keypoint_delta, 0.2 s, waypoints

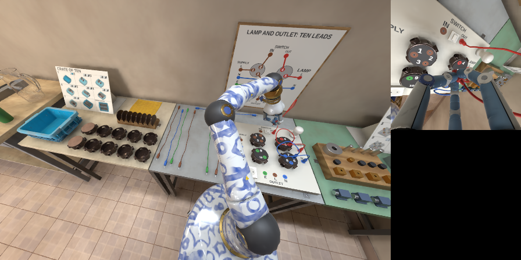R 435 531 479, 43 90 -10, 88 -45 -17, 3, tips 0 -5 142, 11 4 145, -11 3 145. Base. Head 12 52. Camera 716, 0 78 62, 100 0 0

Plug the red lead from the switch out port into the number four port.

R534511483525489494544465490t500509495i467489473m533489473 B500500500
